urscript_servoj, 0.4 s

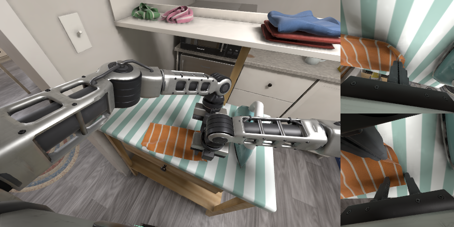R joints 68 33 -97 118 57 -82 97, 343 -83 883, 12 0 -99, -13 -99 -2, 41. L joints 80 -9 -102 54 102 -86 -128, 413 -78 915, -29 5 -96, -17 -98 0, 1. Torso joints 485. Base. Head 9 49. Camera 117 12 1356, 65 10 -75, 15 -99 0
servoj([1.1789, 0.5716, -1.6964, 2.0556, 0.9963, -1.4338, 1.6862]) # right
rq_move(160) # right
servoj([1.3951, -0.1589, -1.7741, 0.9462, 1.7747, -1.5038, -2.2270]) # left
rq_move(252) # left
set_torso([0.485])
set_base([0.000, 0.000, 0.0000])
set_head([0.1510, 0.8484])

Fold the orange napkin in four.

servoj([1.1710, 0.5704, -1.7014, 2.0478, 0.9858, -1.4267, 1.6843]) # right
servoj([1.3919, -0.1597, -1.7750, 0.9432, 1.7729, -1.5020, -2.2281]) # left
rq_move(255) # left
set_head([0.1516, 0.8462])
